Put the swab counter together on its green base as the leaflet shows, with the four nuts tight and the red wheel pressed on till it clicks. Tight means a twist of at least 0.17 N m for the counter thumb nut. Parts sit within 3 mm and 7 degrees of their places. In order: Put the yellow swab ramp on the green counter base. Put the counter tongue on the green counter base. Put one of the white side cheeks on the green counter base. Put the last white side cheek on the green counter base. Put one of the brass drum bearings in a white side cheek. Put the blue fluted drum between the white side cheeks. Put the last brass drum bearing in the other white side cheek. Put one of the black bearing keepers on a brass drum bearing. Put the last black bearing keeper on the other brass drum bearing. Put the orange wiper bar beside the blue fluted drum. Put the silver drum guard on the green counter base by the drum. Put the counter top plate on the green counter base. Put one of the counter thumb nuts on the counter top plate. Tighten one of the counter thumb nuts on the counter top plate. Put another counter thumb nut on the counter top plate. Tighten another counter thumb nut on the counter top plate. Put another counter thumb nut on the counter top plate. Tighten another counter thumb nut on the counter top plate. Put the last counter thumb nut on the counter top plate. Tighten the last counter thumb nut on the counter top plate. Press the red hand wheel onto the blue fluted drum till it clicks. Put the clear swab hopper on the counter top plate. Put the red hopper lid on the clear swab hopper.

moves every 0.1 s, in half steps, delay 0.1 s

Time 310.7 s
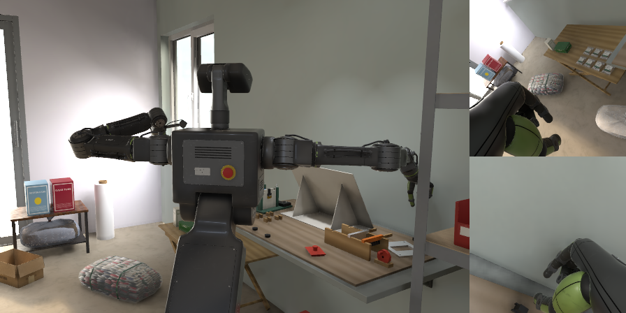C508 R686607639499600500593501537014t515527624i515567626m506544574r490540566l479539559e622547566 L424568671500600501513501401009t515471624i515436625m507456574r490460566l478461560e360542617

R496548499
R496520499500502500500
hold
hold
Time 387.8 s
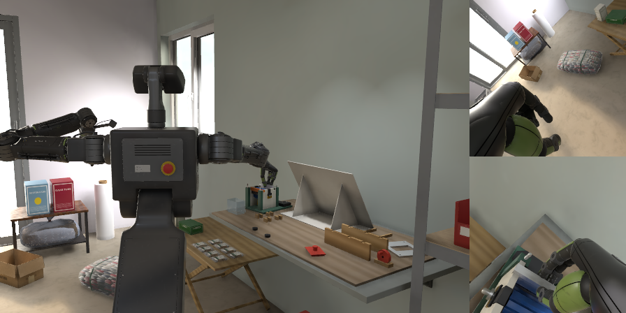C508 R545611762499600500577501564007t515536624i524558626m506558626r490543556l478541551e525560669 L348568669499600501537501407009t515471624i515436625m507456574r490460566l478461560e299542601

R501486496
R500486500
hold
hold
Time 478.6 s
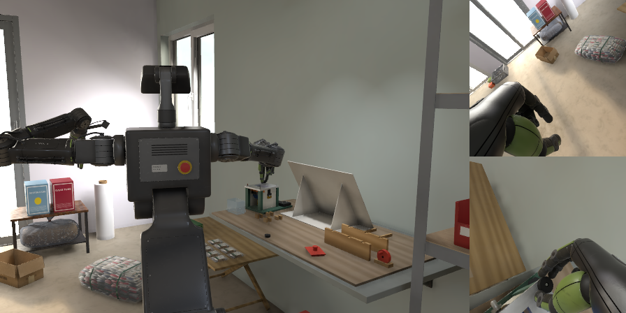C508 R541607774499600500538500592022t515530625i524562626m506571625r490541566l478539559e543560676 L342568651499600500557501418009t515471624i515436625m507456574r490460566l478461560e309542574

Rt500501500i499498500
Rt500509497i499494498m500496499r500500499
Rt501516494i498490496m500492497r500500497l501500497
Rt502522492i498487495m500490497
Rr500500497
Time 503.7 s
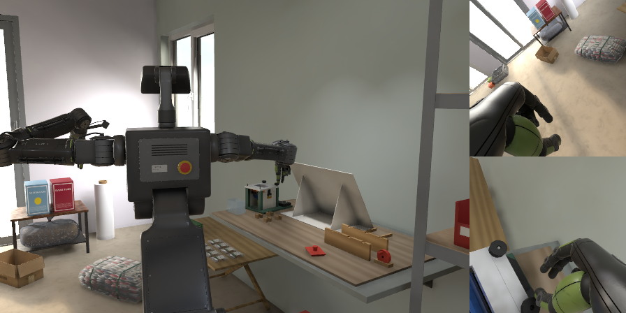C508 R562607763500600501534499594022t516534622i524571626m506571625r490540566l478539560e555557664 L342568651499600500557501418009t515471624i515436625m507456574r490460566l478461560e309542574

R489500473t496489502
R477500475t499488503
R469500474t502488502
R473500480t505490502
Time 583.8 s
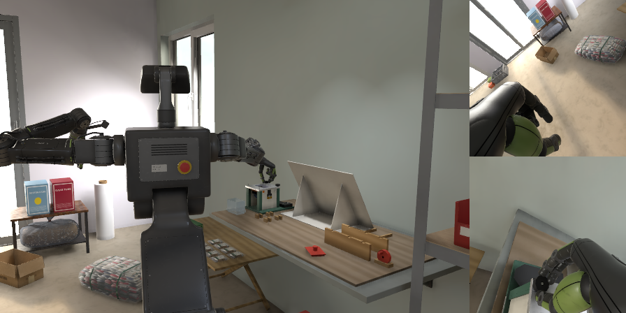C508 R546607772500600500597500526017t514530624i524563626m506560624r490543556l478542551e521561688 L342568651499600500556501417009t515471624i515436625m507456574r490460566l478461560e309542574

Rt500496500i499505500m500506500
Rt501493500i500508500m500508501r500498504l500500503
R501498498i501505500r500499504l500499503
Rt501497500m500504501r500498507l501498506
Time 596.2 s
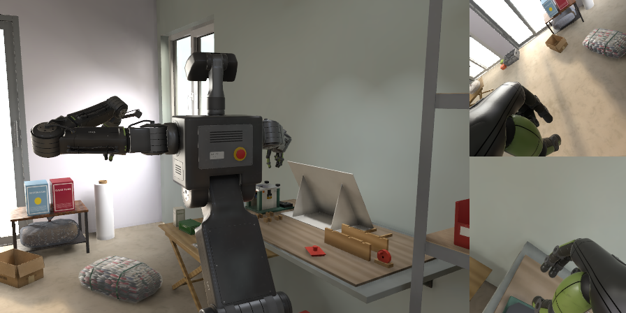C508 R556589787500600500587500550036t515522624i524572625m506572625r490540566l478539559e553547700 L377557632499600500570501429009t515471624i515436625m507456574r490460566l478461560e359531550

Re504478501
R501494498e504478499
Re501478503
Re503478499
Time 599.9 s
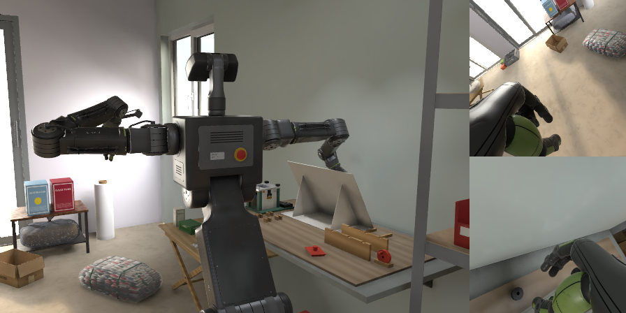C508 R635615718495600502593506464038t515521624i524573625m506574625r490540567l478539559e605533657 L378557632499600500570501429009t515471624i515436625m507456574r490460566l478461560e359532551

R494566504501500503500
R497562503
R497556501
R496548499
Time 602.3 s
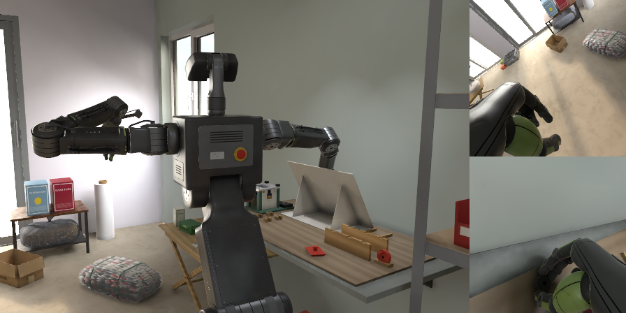C508 R634638719494600502593507464019t516531624i524566625m506564625r490540566l479539559e599543667 L378557632499600500570501429009t515471624i515436625m507456574r490460566l478461560e359531550

Rt501512497r500500497l501500498
Rr500500497l500500498
Rr500500497l500500498
Rt500513496r500500497l500500498
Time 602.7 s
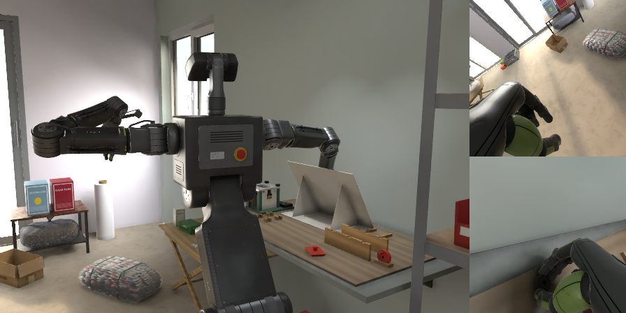C508 R634638719494600503593507464018t516532624i523565625m506564625r490540562l479539555e599543667 L378557632499600500570501429009t515471624i515436625m507456574r490460566l478461560e359531550

hold
Rr500501497l500501498
hold
R496492499
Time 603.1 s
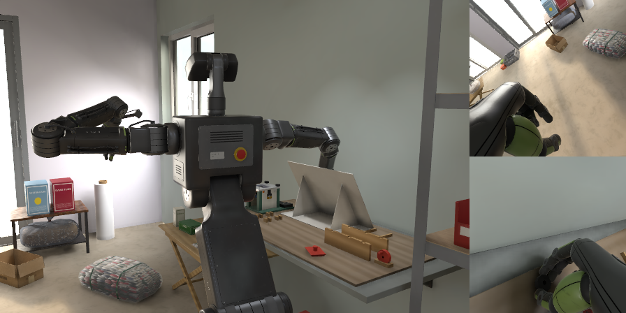C508 R634638719494600503593507464018t516532624i523565625m506564625r490540558l479540553e599543667 L378557632499600500570501429009t515471624i515436625m507456574r490460566l478461560e359531550

R496474499r499501499l500501499
R498452499
R498438499
R499424497r500501499l500501499
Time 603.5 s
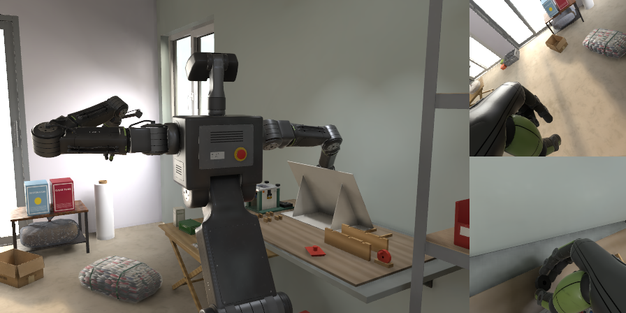C508 R634632719493600502593507464017t516532624i523565625m506564625r490541557l478541552e600540665 L378557632499600500570501429009t515471624i515436625m507456574r490460566l478461560e359531550

R498412499
R498418499
R500438500
R500462500
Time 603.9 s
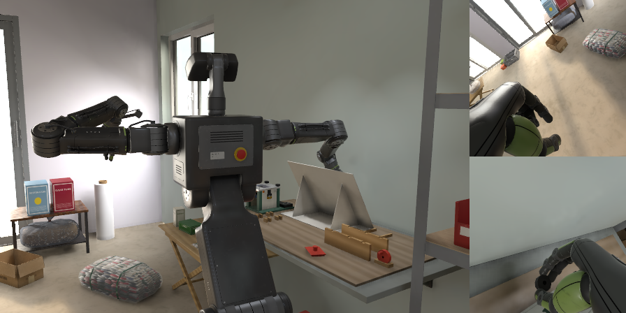C508 R633615719493600503593507464017t516532624i523565625m506564625r490542556l478542551e604534658 L378557632499600500570501429009t515471624i515436625m507456574r490460566l478461560e359531550

R498484499
hold
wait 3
R498498499
hold
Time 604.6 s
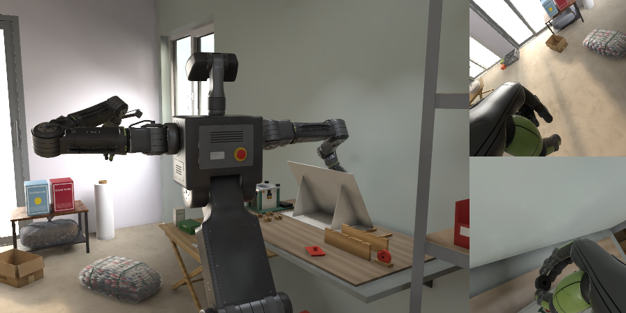C508 R634612719493600502593507464017t516532624i523565625m506564625r490542556l478542551e605533657 L378557632499600500570501429009t515471624i515436625m507456574r490460566l478461560e359531550

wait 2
R484494515501494498500
R471488534501488498500
R451482559499480497500
R437478579499474496500
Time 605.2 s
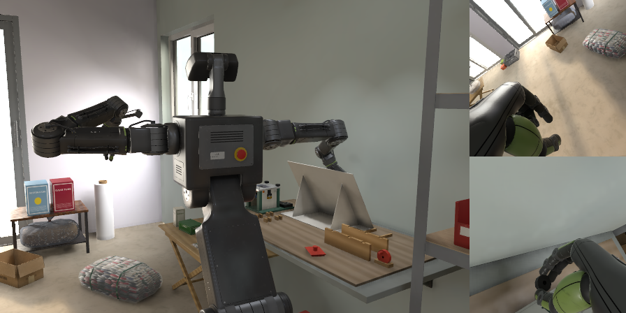C508 R631611722494600502594507468017t516532624i523565625m506564625r490542556l478542551e604534659 L378557632499600500570501429009t515471624i515436625m507456574r490460566l478461560e359531550

R426476592499468496500
R425474596499466496500
R422474597500466494500
R421472597502468494500e446512561
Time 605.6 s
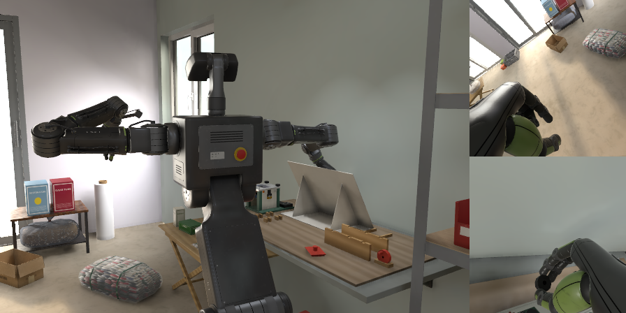C508 R617607742496600500599504489017t516532624i523565625m506564625r490542556l478542551e597539670 L378557632499600500570501429009t515471624i515436625m507456574r490460566l478461560e359531550

R416472591502466494500t499512496r500501500e445504559
R411470581501464496500
R407472564501456496500
R402470548503446499500
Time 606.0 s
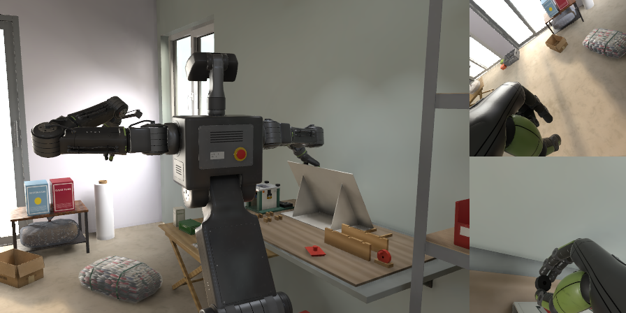C508 R600602762499600499599501515018t515532624i523565625m506564625r490543556l478542551e586541683 L378557632499600500570501429009t515471624i515436625m507456574r490460566l478461560e359532550

R397470533503440499500
R393472521502440501500
R390476511500440500500
R392478506500440500500
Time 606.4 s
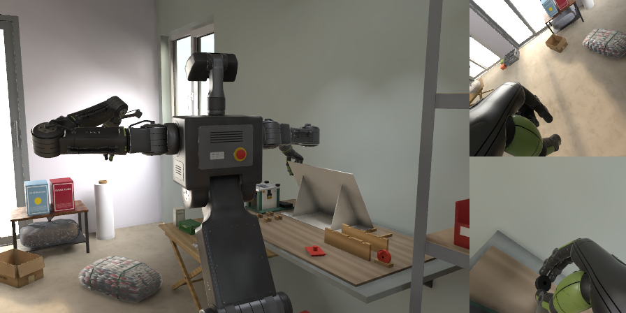C508 R578596770500600500584500554018t515532624i523565625m506564625r490543556l478542551e583540685 L378557632499600500570501429009t515471624i515436625m507456574r490460566l478461560e359531550

R403482497500440500500e506490496
R415488488499442502500
R424492481499442502500
R427496478499440502500
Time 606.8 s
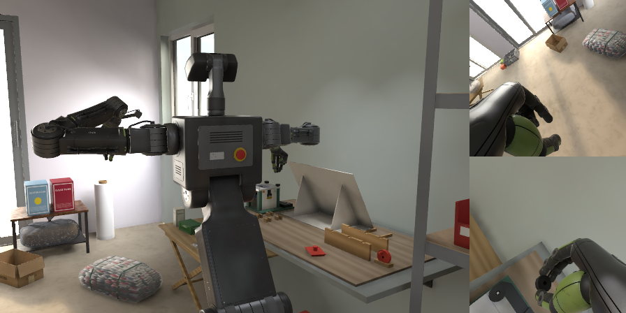C508 R557593771501600499553500585018t515532624i523565625m506564625r490543556l478542551e584539685 L377557632499600500570501429009t515471624i515436625m507456574r490460566l478461560e359532551

R429498472497438501500
R431500469497438501500t501513497i500494499m499493498
R429500466497440501500
R429500466497440503500
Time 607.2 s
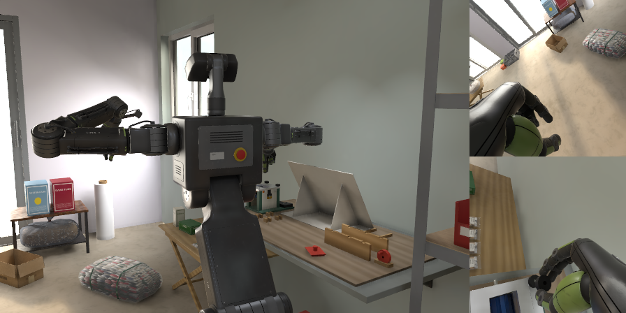C508 R541593766501600498510502600017t515532624i524565625m506564625r490543556l478542551e586539683 L377557632499600500570501429009t515471624i515436625m507456574r490460566l478461560e359532551

R429500466499438504500
R433500467499442502500e494496506
R444500473499454502500
R460498481499466502500
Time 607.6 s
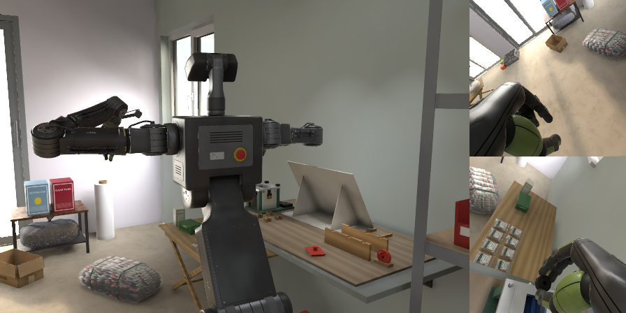C508 R526594759501600497466504594017t515532624i524565625m505564625r490543556l478542551e586539683 L377557632499600500570501429009t515471624i515436625m507456574r490460566l478461560e359531550

R481500489498482499500
R496498494500494500500
hold
hold
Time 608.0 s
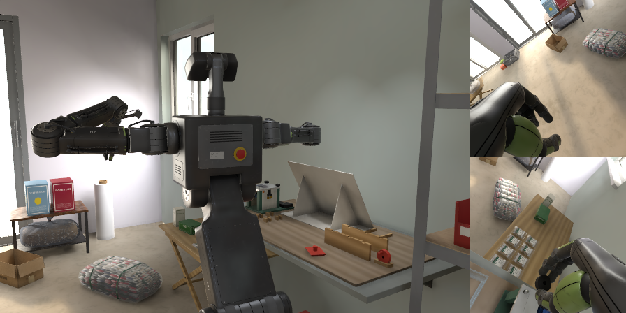C508 R520594757502600496451504587017t515532624i524565625m505564625r490543556l478542551e585539684 L377557632499600500570501429009t515471624i515436625m507456574r490460566l478461560e359531550

Rt502512496
hold
hold
R503498499
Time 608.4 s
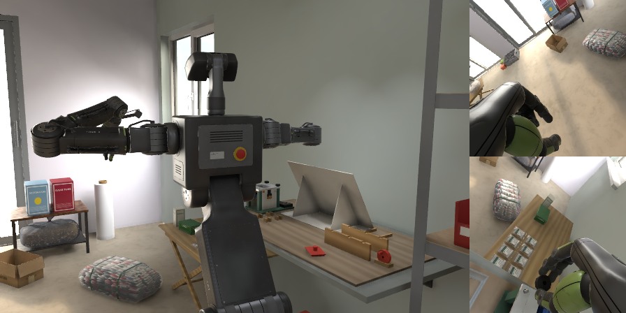C508 R520594756501600496451504587017t516532624i524565625m505563625r490543556l478542551e585539684 L377557632499600500570501429009t515471624i515436625m507456574r490460566l478461560e359531550

hold
hold
hold
R501510498
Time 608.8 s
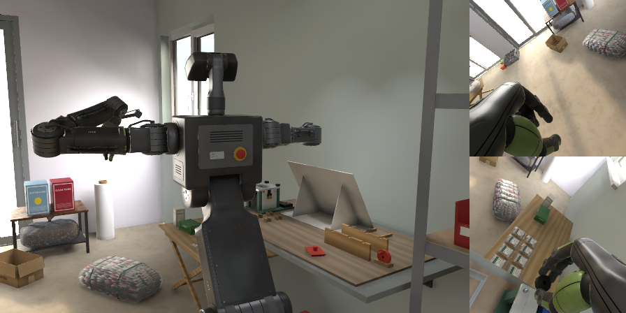C508 R521594757501600496451504587017t516532624i524565625m505563625r490543556l478542551e585539684 L377557632499600500570501429009t515471624i515436625m507456574r490460566l478461560e359531550

R501522496500498500500
R502530494
R505534493501498503500
R505528493
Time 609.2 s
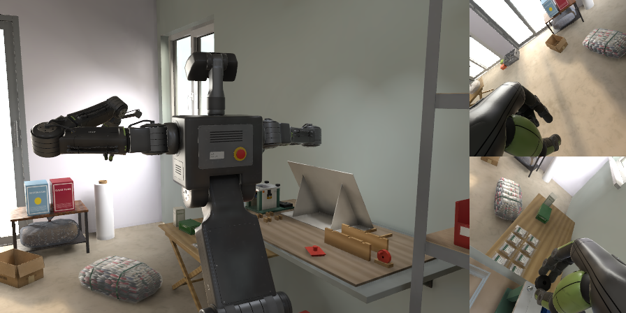C508 R521599756501600496450504587017t516532624i524565625m505563625r490543556l478542551e585540684 L377557632499600500570501429009t515471624i515436625m507456574r490460566l478461560e359531550

R504520495501498503500
R501510496
hold
R499498497
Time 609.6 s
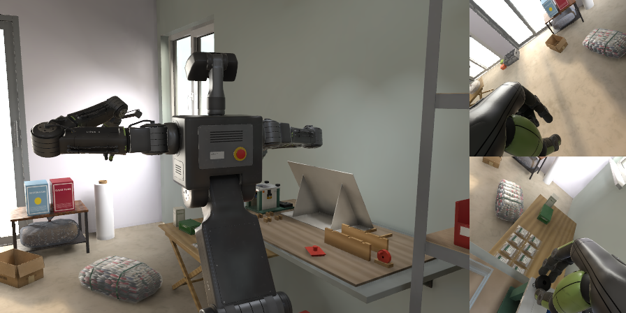C508 R522603756500600497449503586017t516532624i524565625m505563625r490543556l478542551e586542683 L377557632499600500570501429009t515471624i515436625m507456574r490460566l478461560e359531550

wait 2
Rt500512497i498493498m501493497
R501500498501500498500
R499504497
R498508499501500496500
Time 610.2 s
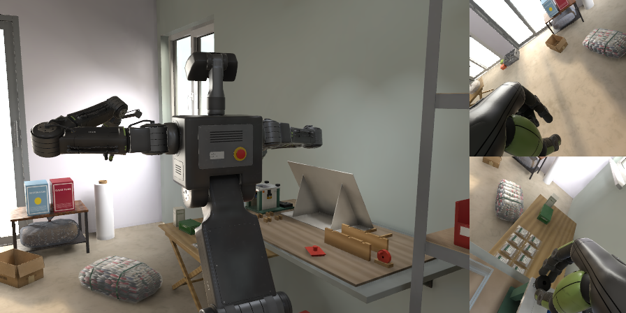C508 R521603756500600497449503586017t516532624i524565625m506563625r490543556l478542551e586542683 L377557632499600500570501429009t515471624i515436625m507456574r490460566l478461560e359531550

R498510499
R501510498
R501508498
R501508498
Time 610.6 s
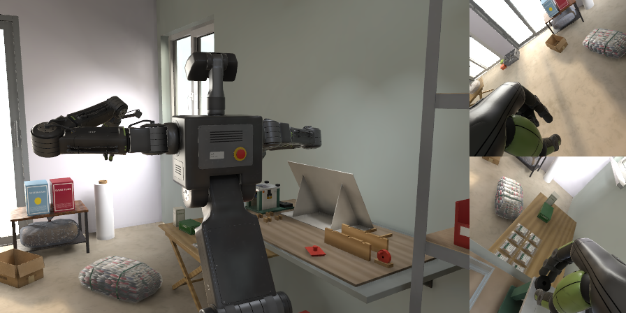C508 R521606756502600497449503586018t516531625i523565625m507563625r490543556l478542551e585543683 L377557632499600500570501429009t515471624i515436625m507456574r490460566l478461560e359531550

R501506498
hold
hold
Rt500508498i500496499m500496499
Rt500502500i500499500m500499500
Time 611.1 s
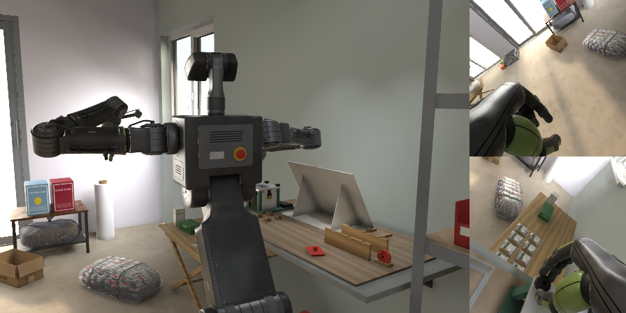C508 R521607756502600498449503586018t516531625i524565625m507563625r490543556l478542551e585543683 L377557632499600500570501429009t515471624i515436625m507456574r490460566l478461560e359531550

Rt500498500i500502500m500501500
Rt500496500i500504500m500504500
Rt500492500i500507500m500507500r500500501l500500501
Ri500506500m500507500r500499502l500498504
Ri500502500m500504500r500498506l500499503
Rt499499500i500499500m500501500r500499504l501498505
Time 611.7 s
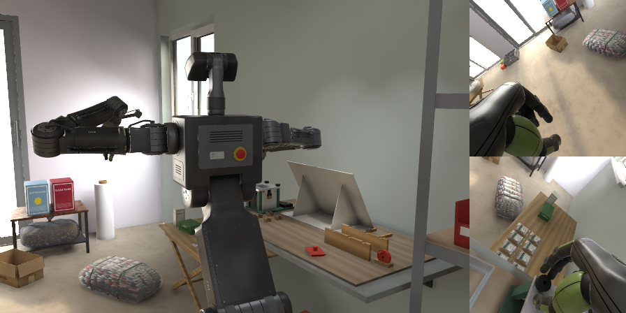C508 R521608756502600497449503586031t516524625i524571625m507570625r490543557l478542552e585543683 L377557632499600500570501429009t515471624i515436625m507456574r490460566l478461560e359531550

R496496501m500499500r500497504l500500503
R481496506503500503500r500498503l500500503
R468498512505500504500r500499503l500500502
R469498514r500500502
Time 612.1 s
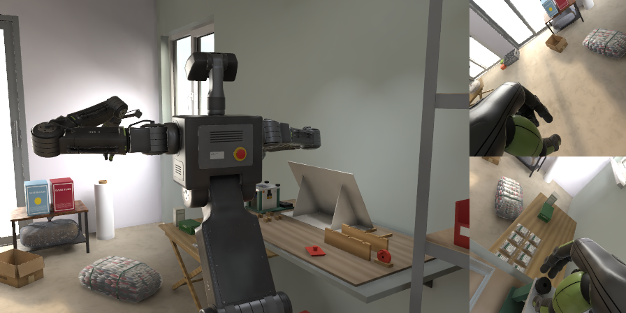C508 R519607756501600498449502586032t515523625i524570625m507570625r490539563l478540557e584544684 L377557632499600500570501429009t515471624i515436625m507456574r490460566l478461560e359531550

R477496517t501503499r500500502
R484496520t501507499r500500502l501500501
R495498526t499510498r500501501
R509498529t497510498r500501501
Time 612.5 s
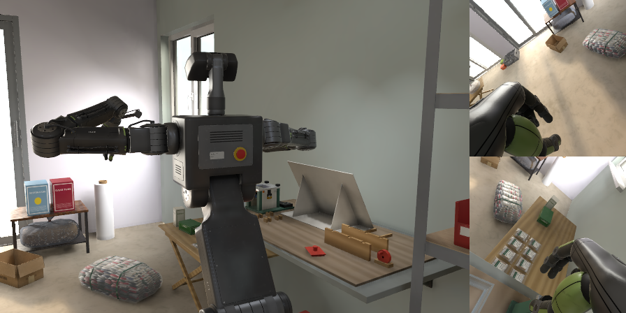C508 R514608760500600499449501586038t518517625i524570625m507570625r490539565l478540558e579545687 L377557632499600500570501429009t515471624i515436625m507456574r490460566l478461560e359531550

R522498523t495508498l500499501
R532498512t493504499
R535500498t495499500
R529500485t496496501
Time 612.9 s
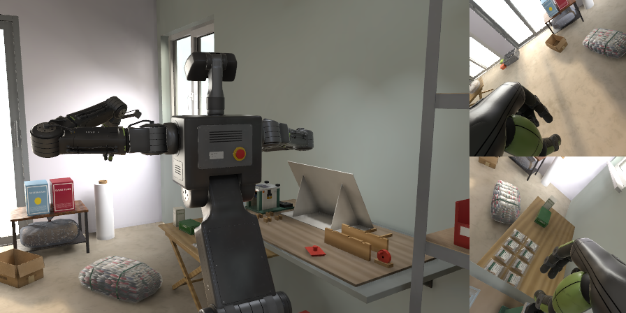C508 R516607765500600500449500586025t516530623i524570625m507570625r490540566l479539559e578545688 L377557632499600500570501429009t515471624i515436625m507456574r490460566l478461560e359531550

R520500475t498493502
R510500472t500490502
R500502470t502488503e514490490
R489502473t504489502
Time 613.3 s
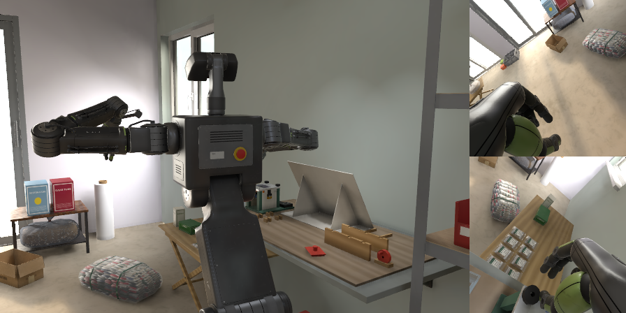C508 R521607761500600500449500586025t510531623i524570625m507570625r490540566l478539560e582544685 L378557632499600500570501429009t515471624i515436625m507456574r490460566l478461560e359531550

R480498480t506492502
R476496491t507497501
R474498501t506500500
R480498510t504503500
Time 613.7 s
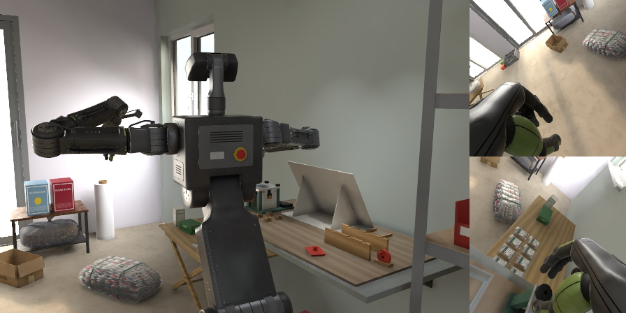C508 R518608758500600500449500586038t514517625i524570625m507570625r490540566l478539560e583544685 L378557632499600500570501429009t515471624i515436625m507456574r490460566l478461560e359531550

R486498516t502505499
R496496522t500505499
R504496525t498506499
R518498521t496505499
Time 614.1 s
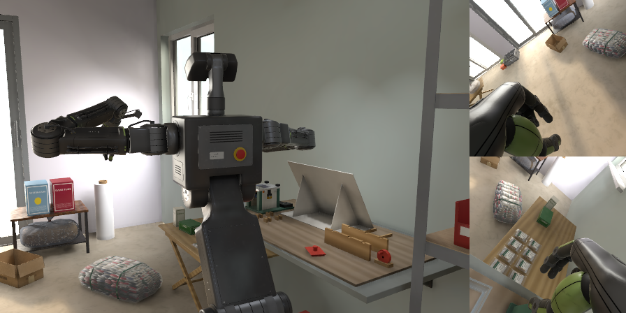C508 R514608761500600499449501586036t520519625i524570625m507570625r490540566l478539560e579545688 L377557632499600500570501429009t515471624i515436625m507456574r490460566l478461560e359531550

R529500515t493505499
R535500504t490503500
R535500491t489499500
R529502479t490494501
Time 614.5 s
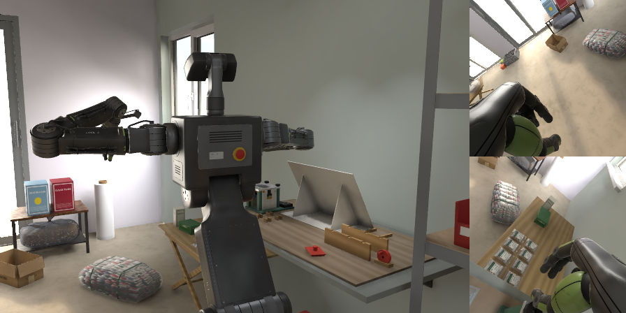C508 R517607764500600500449500586025t520531623i524570625m507570625r490540566l478539560e579545688 L377557632499600500570501429009t515471624i515436625m507456574r490460566l478461560e359531550

R520504473t493489502
R505502470t497486503
R494502470t501486503
R483500477t504491501
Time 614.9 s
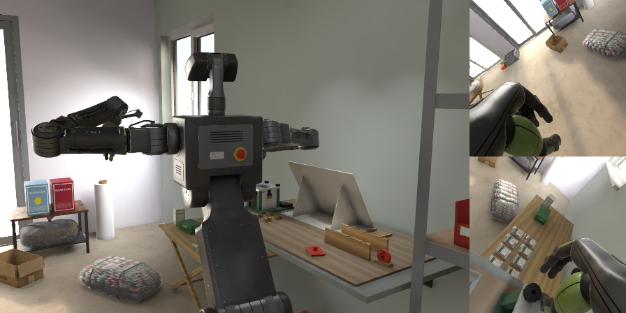C508 R521607760500600500449500586029t508526624i524570625m507570625r490540566l478539560e583544685 L378557632499600500570501429009t515471624i515436625m507456574r490460566l478461560e359531550

R479500488t505496501
R477498498t505501500
R478498507t504504500
R482496515t504507499
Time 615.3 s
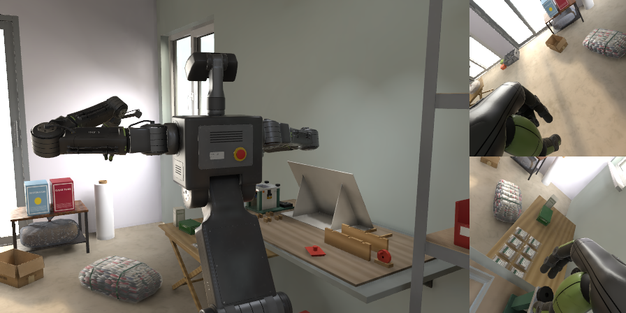C508 R517608758500600499449501586040t512516625i524570625m507570625r490540566l478539560e582544685 L377557632499600500570501429009t515471624i515436625m507456574r490460566l478461560e359531550

R488496521t503510499
R499496525t501512499
R511496527t498512498
R525498520t495508498
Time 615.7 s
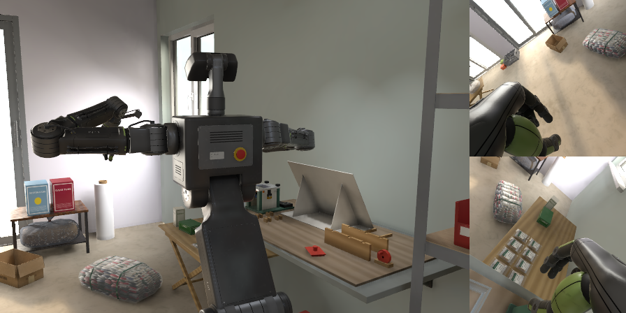C508 R514608761500600499449501586035t520520625i524570625m507570625r490540566l478539560e578545688 L377557632499600500570501429009t515471624i515436625m507456574r490460566l478461560e359531550

R535498510t492506499
R534500493t493500500
R528500482t495496501
R518502474t497492502
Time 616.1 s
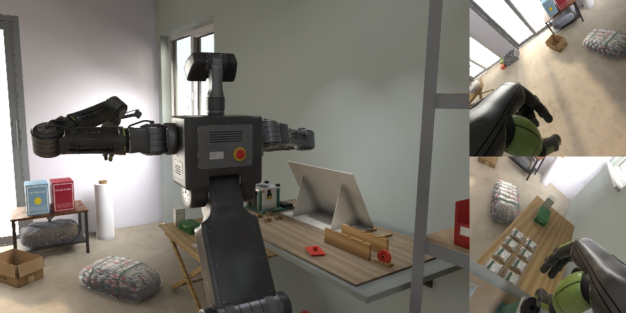C508 R518607764500600500449500586022t515533622i524570625m507570625r490540566l478539560e579545687 L377557632499600500570501429009t515471624i515436625m507456574r490460566l478461560e359531550

R509502469t499489502
R503502461t502486503
R500502460t505486503
R497498473t507491502e508492495
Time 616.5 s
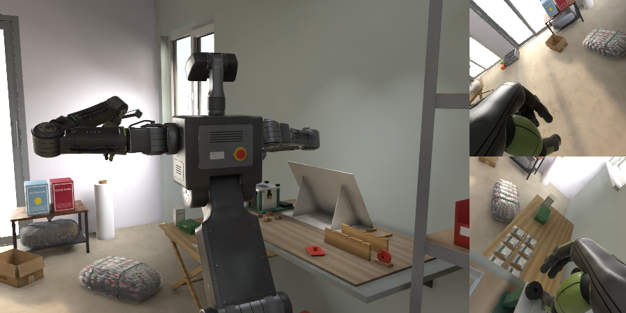C508 R521608759500600500449500586028t508527623i524570625m507570625r490540566l478539560e584544684 L378557632499600500570501429009t515471624i515436625m507456574r490460566l478461560e359531550

Rt503499500
Rt501503500
hold
Rt500503500
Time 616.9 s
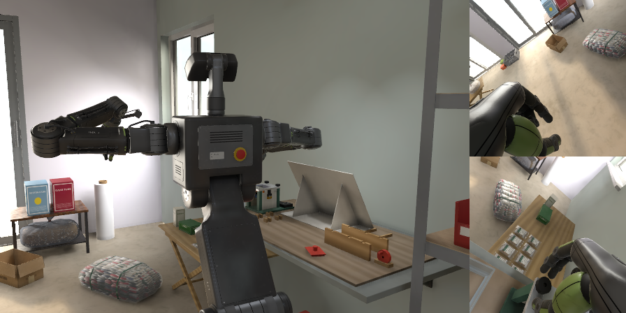C508 R520608756500600500449500586035t515520625i524570625m507570625r490540566l478539560e585543683 L377557632499600500570501429009t515471624i515436625m507456574r490460566l478461560e359531550

hold
R494498500
R481498506
R473498511502500501500
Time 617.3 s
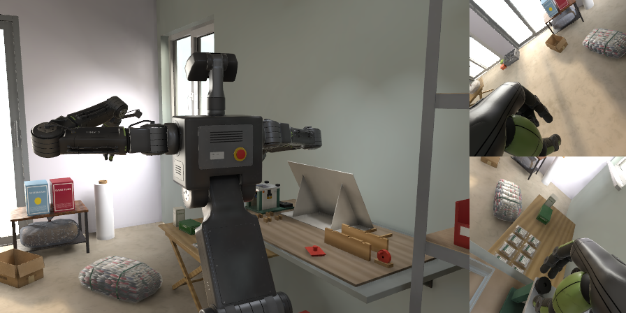C508 R520608756500600500449500586032t515523625i524570625m507570625r490540566l478539560e585543683 L377557632499600500570501429009t515471624i515436625m507456574r490460566l478461560e359531550

R474498514
R479496516t501504499
R484496520t501508499
R496498524t499510498
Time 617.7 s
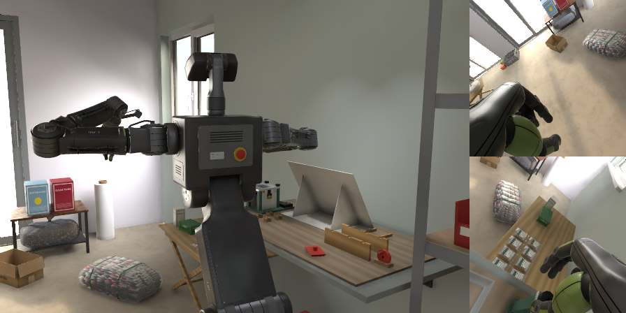C508 R515608759500600500449500586039t516516625i524570625m507570625r490540566l478539560e581544687 L377557632499600500570501429009t515471624i515436625m507456574r490460566l478461560e359531551

R508498526t497510498
R520498522t495508498
R531496515
R533498501t492501500
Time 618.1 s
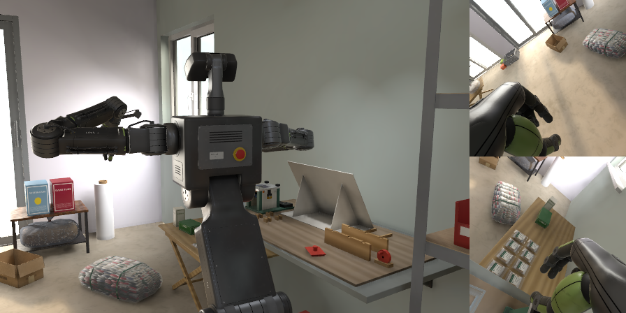C508 R514608763500600500449500586028t520528623i524570625m507570625r490540566l478539560e578545688 L377557632499600500570501429009t515471624i515436625m507456574r490460566l478461560e359531550

R530500487t494496501
R523502478t496493502
R511502474t499491502
R501502473t502489502
